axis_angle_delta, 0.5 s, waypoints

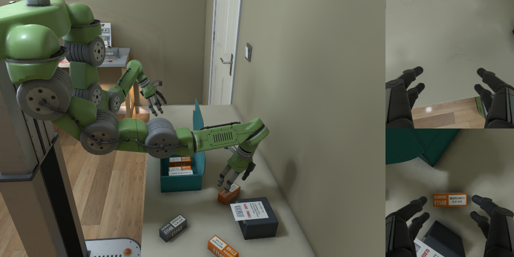R 620 -65 893, -16 18 -97, 78 63 -1, 86, tips 18 -51 147, 18 51 147, -18 51 147, -18 -51 147. L 341 553 905, 49 -9 -86, -17 -99 0, 104, tips 18 61 147, 18 -60 147, -18 -60 146, -18 60 147. Base. Camera 379 -878 1604, 9 86 -50, 100 -9 2

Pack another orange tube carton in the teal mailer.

right position: -0.1 0.2 -1.7; rotation: 0.55 -0.82 -0.12 0.5; gripper: 11.6; thumb: 0.0 -1.5 -0.1; index: 0.0 1.5 -0.1; middle: 0.0 1.5 -0.1; ring: 0.0 -1.5 -0.1
left position: 0.0 0.0 0.0; rotation: 0.99 -0.08 -0.09 0.1; gripper: 10.5; thumb: 0.0 0.1 0.0; index: 0.0 0.0 0.0; middle: 0.0 0.0 0.0; ring: 0.0 0.1 0.0
